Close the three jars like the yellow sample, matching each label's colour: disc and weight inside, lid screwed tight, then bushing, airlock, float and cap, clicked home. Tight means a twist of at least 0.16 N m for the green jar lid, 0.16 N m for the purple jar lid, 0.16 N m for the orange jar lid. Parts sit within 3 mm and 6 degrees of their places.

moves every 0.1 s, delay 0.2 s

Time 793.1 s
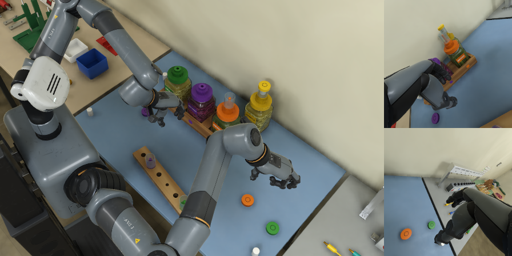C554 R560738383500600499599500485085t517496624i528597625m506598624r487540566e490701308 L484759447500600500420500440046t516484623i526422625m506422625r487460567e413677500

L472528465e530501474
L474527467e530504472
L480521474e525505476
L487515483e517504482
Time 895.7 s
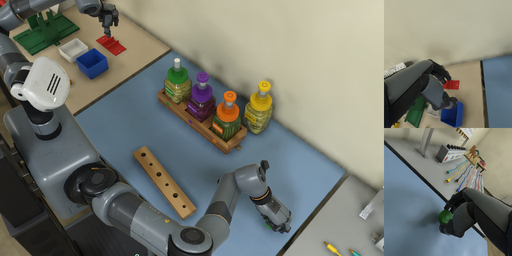C554 R569789375500600500582500443035t517520623i526571624m506571624r487540560e503704319 L426738542500600500485500401047t517486624i526422625m506421625r487460566e336711503

hold
hold
R496494507500495500500r500501499
R491487515500491500500
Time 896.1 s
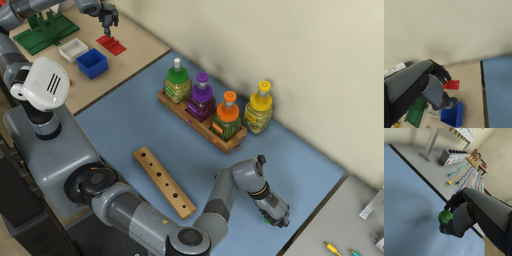C554 R568786377500600500584500445035t517520623i526571624m506571624r487541558e502704318 L426738542500600500485500401047t517486624i526422625m506421625r487460566e336711503

R485479524500489500500
R480473532500489500500
R478469537500490500500e503490508
R477468539500490501500
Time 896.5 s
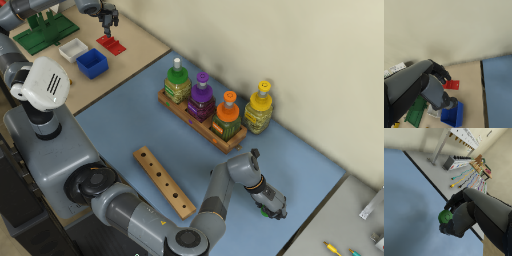C554 R564781383500600500589500455035t517520623i526571624m506571624r487542557e501703317 L426738542500600500485500401047t517486624i526422625m506421625r487460566e336711503

R476468539500489501500
R476469539500489500500
R476470539500489500500
R476471540500489501500
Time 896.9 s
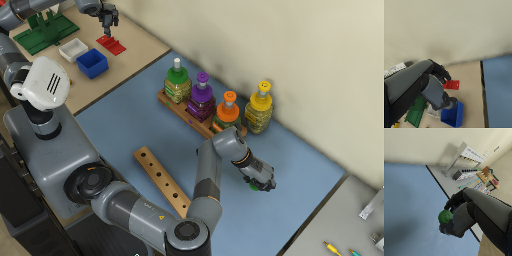C554 R554767399500600500595500470035t517520623i526571624m506571624r487542557e503699321 L426738542500600500485500401047t517486624i526422625m506421625r487460566e336711502

R476471541500490501500e508485525
R475471541500490500500e506483526
R475473541500489500500e506484527
R475474542500489500500e505484529
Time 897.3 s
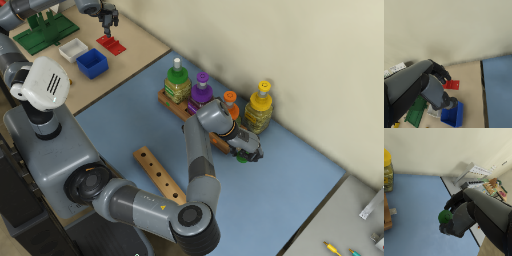C554 R543754417500600500599500485035t517520623i526571624m506571624r487542557e507694330 L426738542500600500485500401047t517486624i526422625m506421625r487460566e336711502

R475475542501489500500
R474477543501489501500
R473478544500490501500
R473480544500490500500
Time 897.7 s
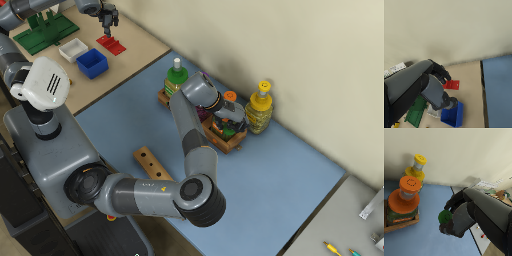C554 R532743435500600500600500502035t517520623i526571624m506571624r487542557e509687343 L426738542500600500485500401047t517486624i526422625m506421625r487460566e336711502

R473482545501489500500e497487537
R472485545501489500500e495488538
R472487545500489500500e494492539
R472490546500489500500e493495540
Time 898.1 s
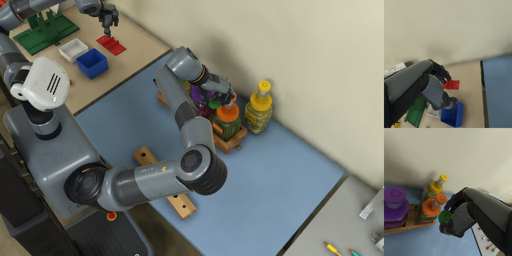C554 R520734455500600499598500518035t517520623i526571624m506571624r487542557e509681359 L426738542500600500485500401047t517486624i526422625m506421625r487460566e336711502

R472493547501490500500e491497540
R471497547501490500500e489499540
R471500547501489500500e488502540
R472503546501489500500e487504539
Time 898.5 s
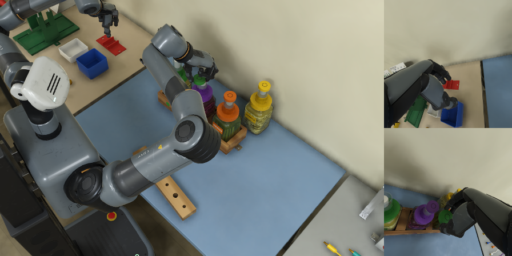C554 R508729475500600499594500533035t517520623i526571624m506571624r487542557e505679377 L426738542500600500485500401047t517486624i526422625m506421625r487460566e336711503

R474507544501489500500e486506537
R476510541501489500500
R481510532501490500500
R487508522501491500500
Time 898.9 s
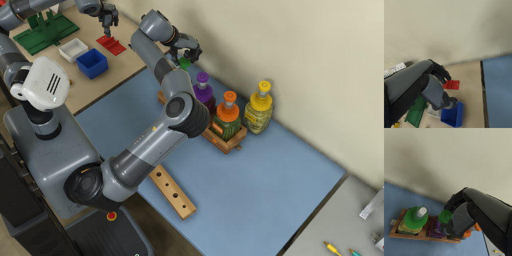C554 R495730495500600499588500548035t517520623i526571624m506571624r487542557e499680395 L426738542500600500485500401047t517486624i526422625m506421625r487460566e336711503

R494504510501494500500
R499501502
hold
hold
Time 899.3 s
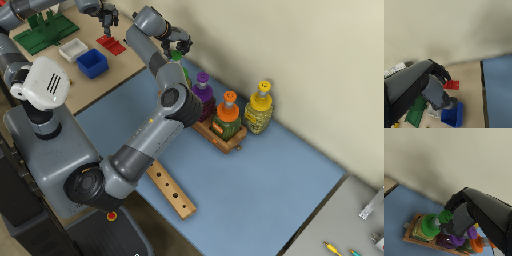C554 R489734506500600499581500559035t517520623i526571624m506571624r487542557e496684403 L426738542500600500485500401047t517486624i526422625m506421625r487460566e336711502

R500503500
R500506500
R501506500
R502505500
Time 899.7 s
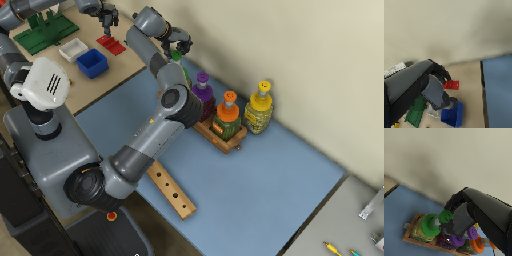C554 R489735506500600500580500559035t517520623i526571624m506571624r487542557e496684403 L426738542500600500485500401047t517486624i526422625m506421625r487460566e336711503

R502504499
R502503499
R502502500
R502502500
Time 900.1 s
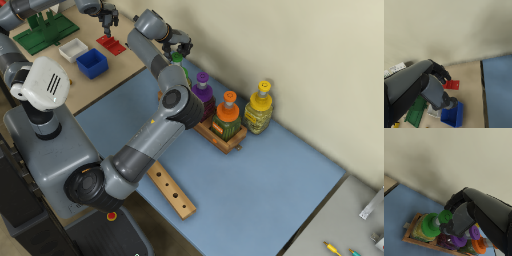C554 R489737506500600500580500559035t517520623i526571624m506571624r487542557e497685403 L426738542500600500485500401047t517486624i526422625m506421625r487460566e336711503

R501502500
R500503500
R500504500
R500504500
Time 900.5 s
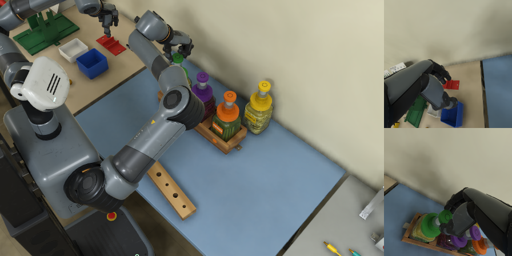C554 R490738506500600500580500559035t517520623i526571624m506571624r487542557e497686403 L426738542500600500485500401047t517486624i526422625m506421625r487460566e336711502

hold
R500501499
hold
hold
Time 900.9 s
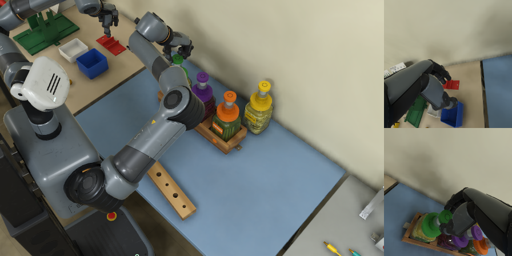C554 R490739506500600500580500559035t517520623i526571624m506571624r487542557e498686403 L426738542500600500485500401047t517486624i526422625m506421625r487460566e336711502

Rt500508499i500497500m500496499r500501500
R500500500500499500500t500503500i500499500m500498500
Rt500499500i500501500m500501500r500499500
R500501500500500500500t500499500i500501500m500501500r500499500
Rt500498500i500502500m500502500
R500499500t500498500i500503500m500503500
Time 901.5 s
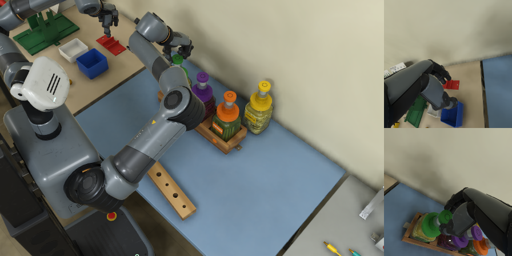C554 R490739506500600500580500560038t517518623i526572625m506572625r487542557e498686403 L426738542500600500485500401047t517486624i526422625m506421625r487460566e336711502

R500492499t500496500i500505500m500505500r500500502
R502486500t500497500r500499505
R510489505i500503500m500503500r500498506e496496502
R517495511r500499506
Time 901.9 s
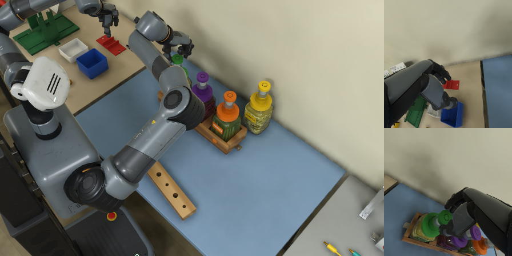C554 R490737506500600500580500560045t517515623i526576625m506577625r487541558e498686403 L426738542500600500485500401047t517486624i526422625m506421625r487460566e336711503

R517500511r500500505
R513503507
R506504503
R501505501r500500501
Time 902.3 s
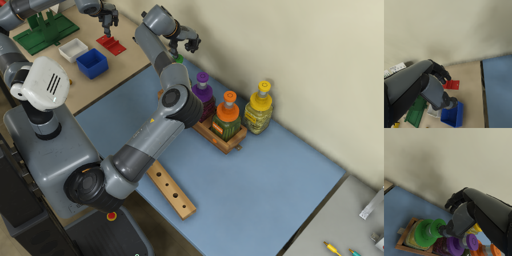C554 R496735509500600499580500560048t516514623i526578625m506579625r487540565e496686404 L426738542500600500485500401047t517486624i526422625m506421625r487460566e336711502

R500509500t500501500
R500515500
R500519500t501501500
R501523500
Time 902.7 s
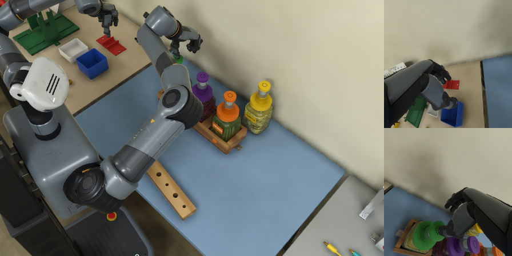C554 R497736510500600500580500560048t516514623i526578625m506579625r487540567e497687405 L426738541500600500485500401047t517486624i526422625m506421625r487460566e336711503

hold
Rt502500501
R502515501t501500502
R501508501
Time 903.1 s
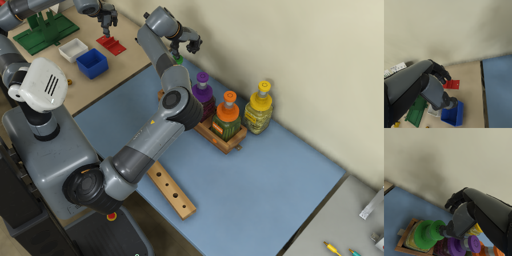C554 R497737510499600501580501560047t516515622i526578625m506579625r487540567e497688405 L425737541500600500485500401047t517486624i526422625m506421625r487460566e335711502

R501501501t501500502
R499497500
R493496496e498492496
R486496492
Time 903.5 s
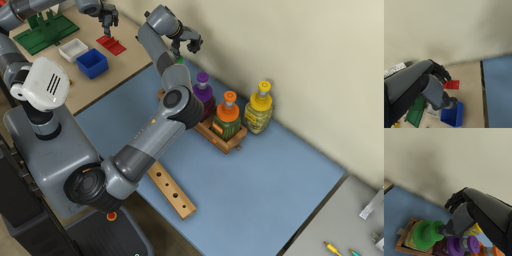C554 R497736510499600499580502560047t517515624i526578625m506579625r487540567e497688405 L426738542500600500485500401047t517486624i526422625m506421625r487460566e336711502

R483498489t499500499
R484501490t499505499i500497500m500497500
R491506494t499506499i500495500m500495500
R497510498m500495500
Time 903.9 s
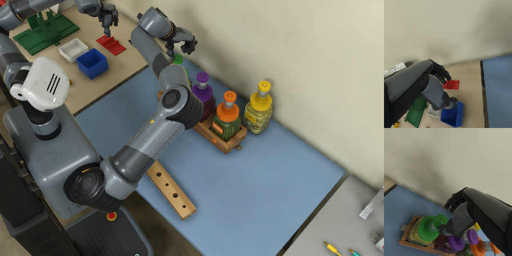C554 R491735506500600500580500560046t517515624i526578625m506579625r487540567e497685403 L426738542500600500485500401047t517486624i526422625m506421625r487460566e336711503

R500510500t500504500i500495500m500495500
R500506500t500501500i500495500m500495500
Rt500499500i500499500m500498500
Rt501504499i500499499r500500499
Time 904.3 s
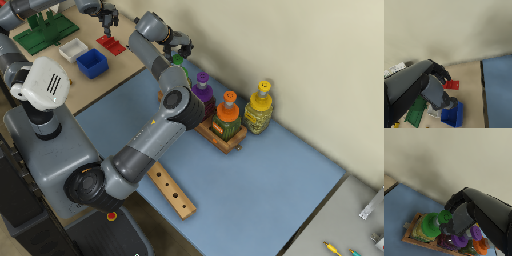C554 R490738505500600500580500560036t516520624i526573625m506573625r487540567e497685403 L426738542500600500485500401047t517486624i526422625m506421625r487460566e336711503

Rt501509498i500497499m500498499r500500497
hold
R500500500m500497499r500500497
R501499500i500496500r500500497
